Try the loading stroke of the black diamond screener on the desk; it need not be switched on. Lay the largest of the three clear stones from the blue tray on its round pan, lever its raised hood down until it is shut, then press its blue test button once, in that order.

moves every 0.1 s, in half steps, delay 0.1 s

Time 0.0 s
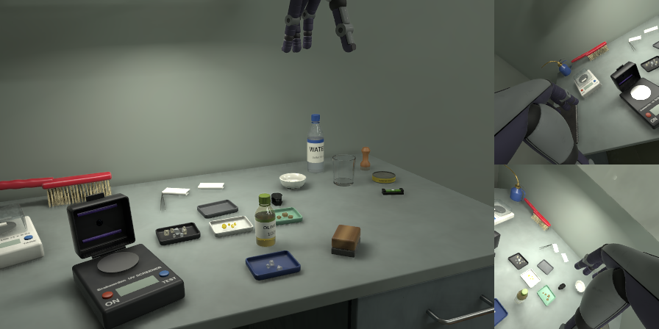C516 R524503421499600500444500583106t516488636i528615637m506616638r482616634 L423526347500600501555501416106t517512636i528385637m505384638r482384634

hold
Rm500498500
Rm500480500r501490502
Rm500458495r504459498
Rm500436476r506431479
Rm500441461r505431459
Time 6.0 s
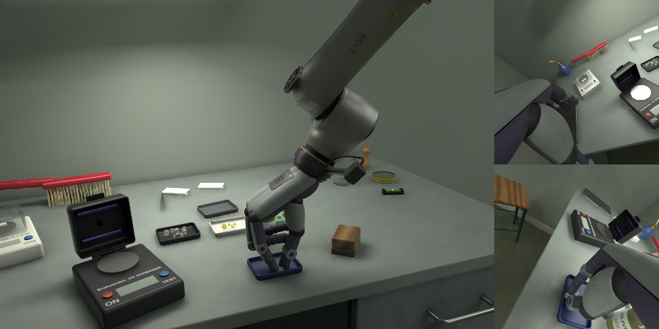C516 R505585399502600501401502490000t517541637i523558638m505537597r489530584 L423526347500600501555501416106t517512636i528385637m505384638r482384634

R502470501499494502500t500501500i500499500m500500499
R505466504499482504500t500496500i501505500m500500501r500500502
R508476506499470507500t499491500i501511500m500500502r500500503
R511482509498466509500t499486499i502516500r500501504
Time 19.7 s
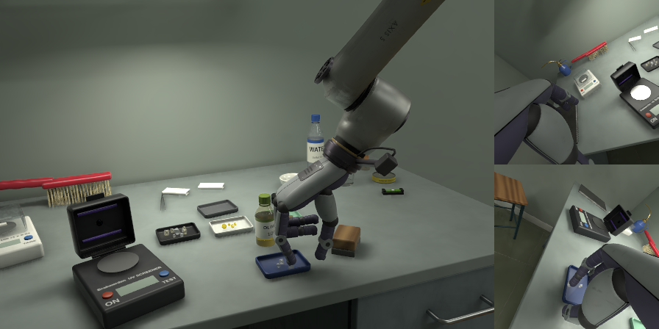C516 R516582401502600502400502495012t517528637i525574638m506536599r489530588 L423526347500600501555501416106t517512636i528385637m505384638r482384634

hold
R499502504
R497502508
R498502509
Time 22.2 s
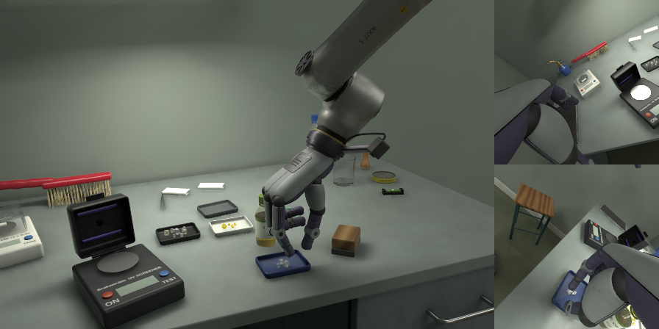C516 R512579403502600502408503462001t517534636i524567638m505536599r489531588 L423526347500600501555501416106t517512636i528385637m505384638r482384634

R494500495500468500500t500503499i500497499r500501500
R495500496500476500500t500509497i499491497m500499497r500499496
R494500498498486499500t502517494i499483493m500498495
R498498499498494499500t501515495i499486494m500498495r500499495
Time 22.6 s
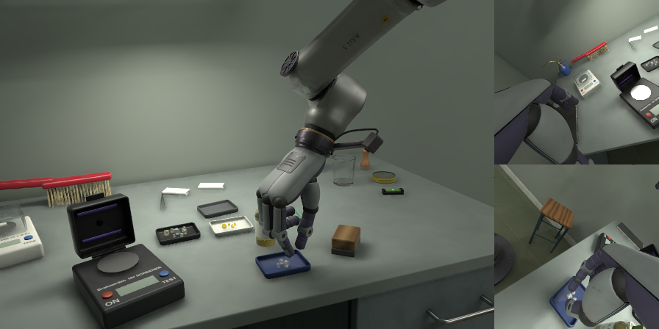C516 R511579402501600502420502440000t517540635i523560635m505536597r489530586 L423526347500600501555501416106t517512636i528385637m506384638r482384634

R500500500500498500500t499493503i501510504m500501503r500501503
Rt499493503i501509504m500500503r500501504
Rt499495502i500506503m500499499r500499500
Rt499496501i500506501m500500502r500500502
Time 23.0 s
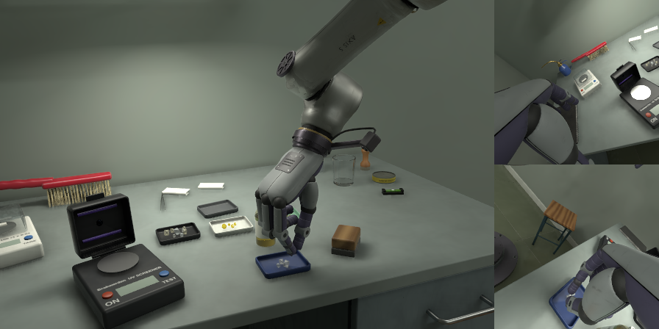C516 R511579402501600502421502439000t517538636i523562637m505536597r489531586 L423526347500600501555501416106t517512636i528385637m505384638r482384634

R493500499
R487502500
R486504502
R490508500
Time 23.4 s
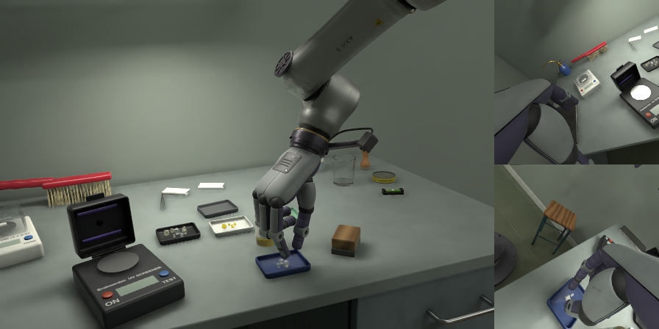C516 R509579402501600502421502439000t517535637i524567638m505536598r489530588 L423526347500600501555501416106t517512636i528385637m506384638r482384634

R493508499
R497506500
hold
hold
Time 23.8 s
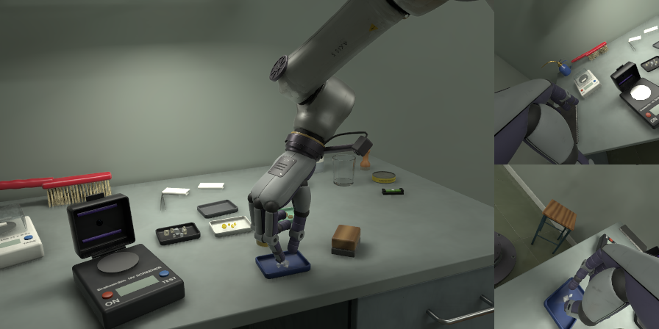C516 R508581402501600502421502439001t517535637i524568638m505536598r489530588 L423526347500600501555501416106t517512636i528385637m506384638r482384634

hold
R498510499
R498518499500498500500
R498518499
R500514500
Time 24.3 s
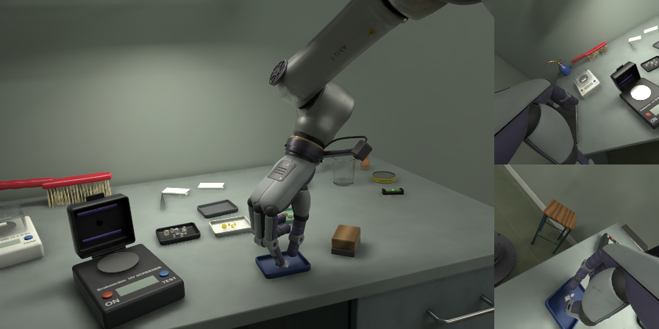C516 R508583401501600502421502439001t517535637i524568638m506536599r489530588 L423526347500600501555501416106t517512636i528385637m506384638r482384634

R500508500
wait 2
Ri500501501
hold
Rt500505500i500497500
R500502500i500495500
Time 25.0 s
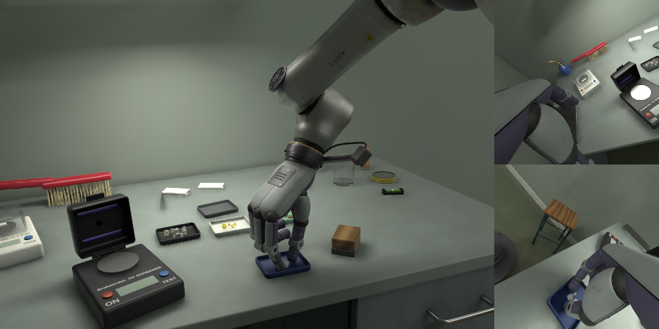C516 R507585401501600502421502438001t517535637i524567638m506536599r489530588 L423526347500600501555501416106t517512636i528385637m505384638r482384634

R499504502t500505500i500495500
Rt500505500i500495500
Rt499506500i499495500
Ri499495500
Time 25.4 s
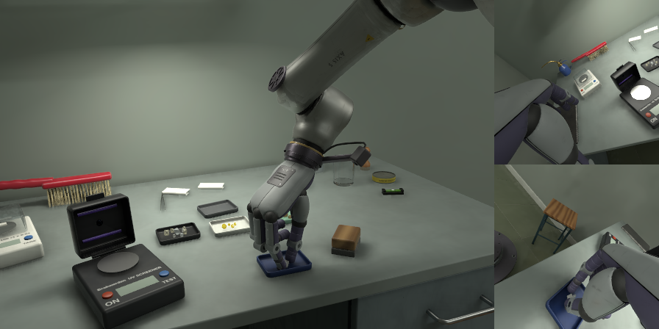C516 R507585402501600502421502438000t517538637i523562638m506537599r489530588 L423526347500600501555501416106t517512636i528385637m505384638r482384634

hold
R500500500t499505498i500498499m500499498r500500499
R500492500t499507498i500497499m500498496r500499497
R500478500m500498495
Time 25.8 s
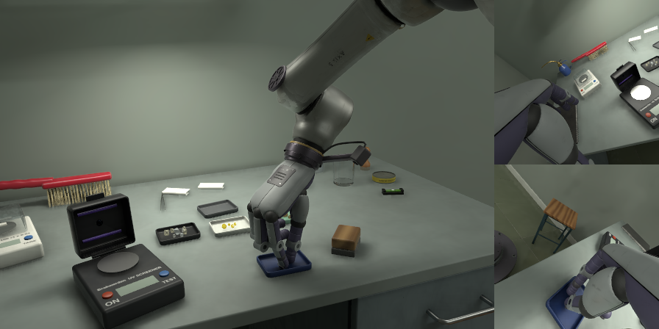C516 R507584402501600502421502438000t518541637i523558638m506537599r489530588 L423526347500600501555501416106t517512636i528385637m505384638r482384634

R500462500r500499497
R500456500m500498496r500500498
R500462500
R500474500r500500499
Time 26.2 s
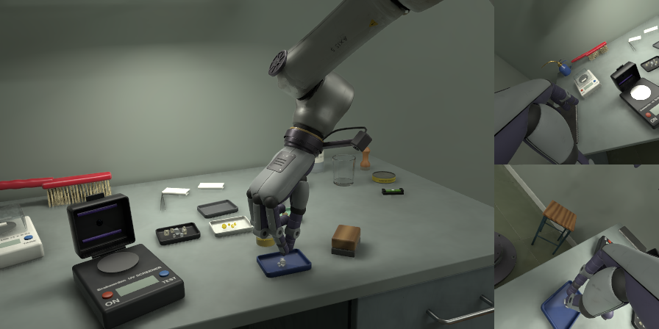C516 R507576402501600502421502438000t518543637i523557638m505537597r489530584 L423526347500600501555501416106t517512636i528385637m506384638r482384634

R500488500
hold
hold
hold
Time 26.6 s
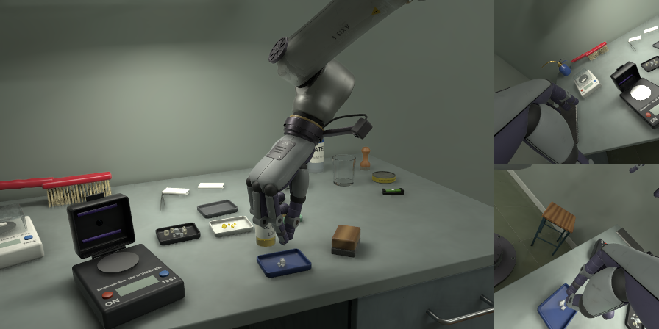C516 R507574402501600502421502438000t518543637i523557638m505537597r489530584 L423526347500600501555501416106t517512636i528385637m506384638r482384634

R502508504503500500500t499503499i500499500
R504514508504500501500t499498499i500504500m500499499r500500501
R507520511508500503500t499493500i501510500m500499501r500501504
R507522513509500505500t498491500i501513501m500500502
R507520513508500503500i501509500r500501503
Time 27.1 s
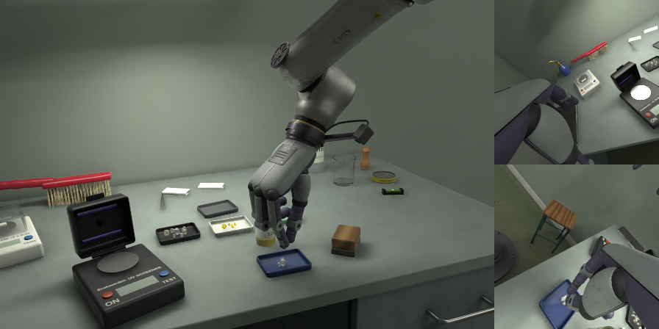C516 R508577403500600505421503438000t518541636i523560638m506536597r489530585 L423526347500600501555501416106t517512636i528385637m506384638r482384634

R505518509506500502500t499495500
R504510505
hold
hold
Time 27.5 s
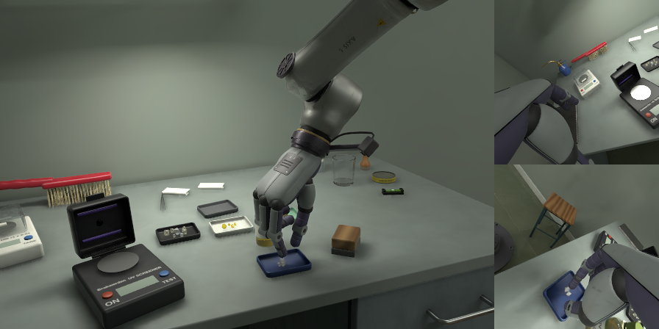C516 R509580406498600509421505439003t517534637i524569638m506536599r489531588 L423526347500600501555501416106t517512636i528385637m505384638r482384634

hold
R499504502
R498510503
R499510502
R500508500
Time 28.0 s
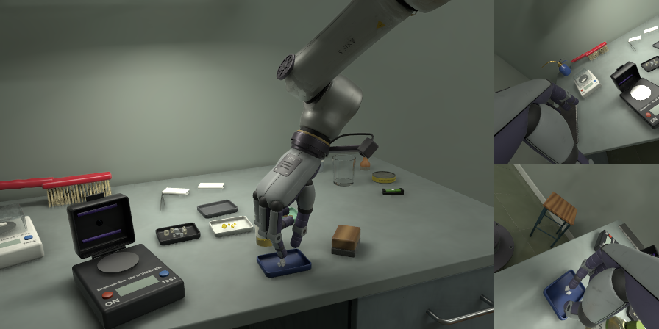C516 R509582406498600509421505439003t517533637i524569638m505536599r489531588 L423526347500600501555501416106t517512636i528385637m506384638r482384634

R503506500
R507504501
R512504501
R513504503
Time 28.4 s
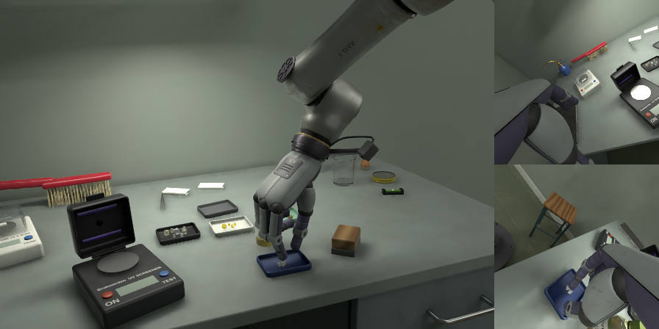C516 R510582406498600509421504439003t517533637i524569638m506536599r489531588 L423526347500600501555501416106t517512636i528385637m505384638r482384634

R513504503
R512502501
R506496502
R502492501
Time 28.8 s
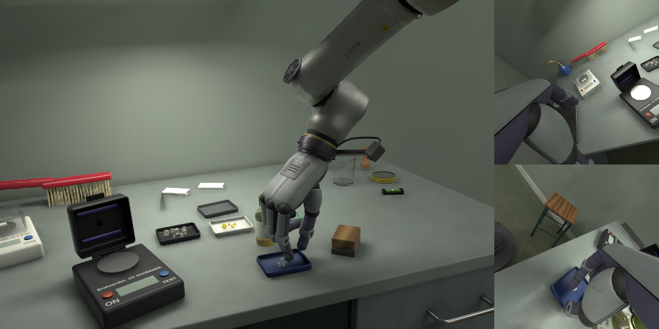C516 R512582407498600509421504439003t517533637i524569638m505536599r489531588 L423526347500600501555501416106t517512636i528385637m506384638r482384634

R498488499
R497486498
hold
hold
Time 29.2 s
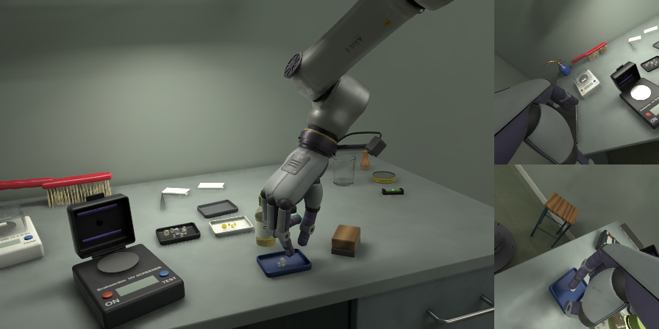C516 R512580406498600510421505439003t517533637i524569638m505536599r489531588 L423526347500600501555501416106t517512636i528385637m506384638r482384634

hold
R491502498
R484506498
R486508499
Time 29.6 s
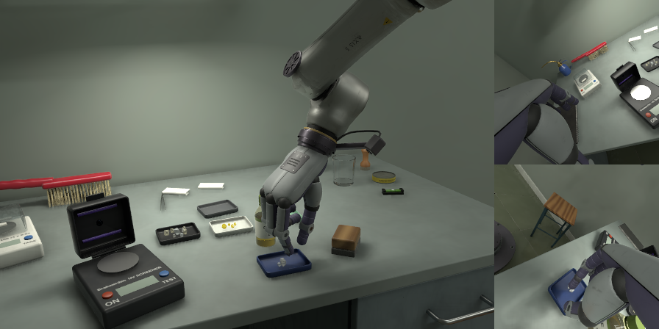C516 R511580406498600509421505439003t517533637i524569638m506536599r489531588 L423526347500600501555501416106t517512636i528385637m506384638r482384634

R490508500
R496510499
R498510499
hold
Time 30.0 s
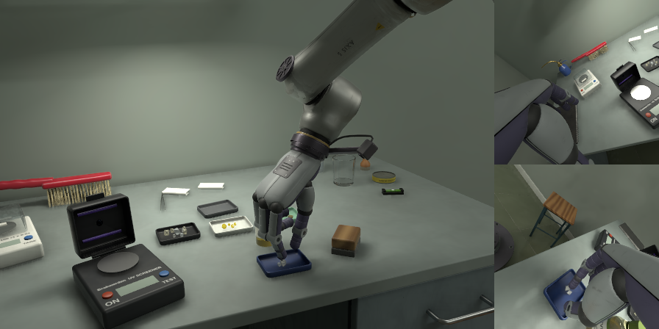C516 R509582406498600509421505439003t517533637i524569638m505536599r489531588 L423526347500600501555501416106t517512636i528385637m506384638r482384634

hold
hold
hold
R500500500501500498500
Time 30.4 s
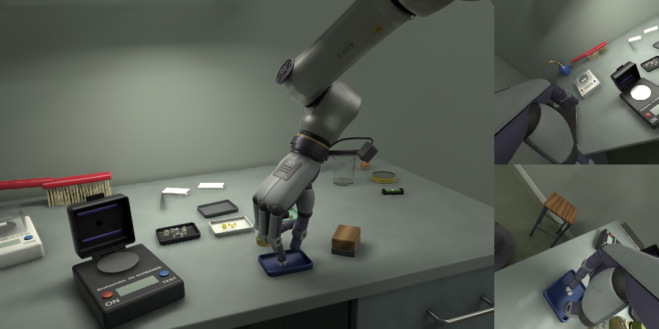C516 R509583406498600509421505439003t517533637i524569638m505536599r489531588 L423526347500600501555501416106t517512636i528385637m505384638r482384634

R498496499505500496500
R497492498509500495500
R493494499
R488498503
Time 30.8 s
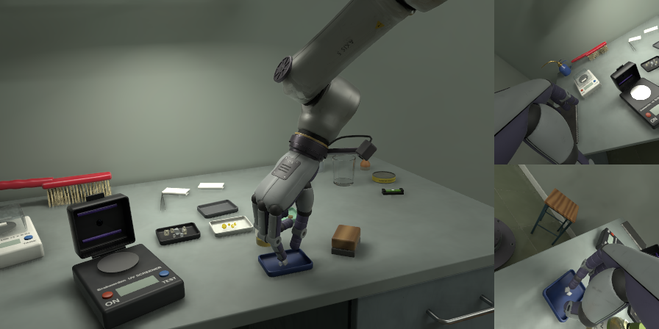C516 R509582406501599514421509439003t517533637i524569638m505536599r489531588 L423526347500600501555501416106t517512636i528385637m505384638r482384634

R491504505
R496508502
hold
R500502500
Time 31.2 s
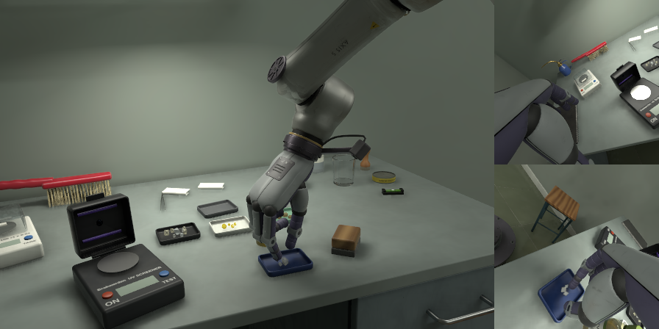C516 R507582406501599514421509439003t517533637i524569638m505536599r489531588 L423526347500600501555501416106t517512636i528385637m505384638r482384634

hold
hold
hold
hold
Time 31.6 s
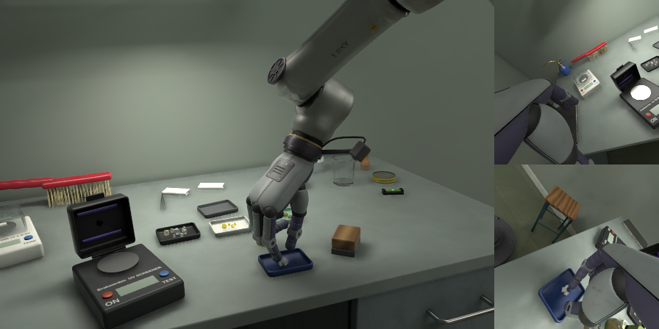C516 R507583407501599514421509439003t517533637i524569638m506536599r489531588 L423526347500600501555501416106t517512636i528385637m506384638r482384634

hold
hold
R504500501502500497500
R509500502504500495500
R509500502
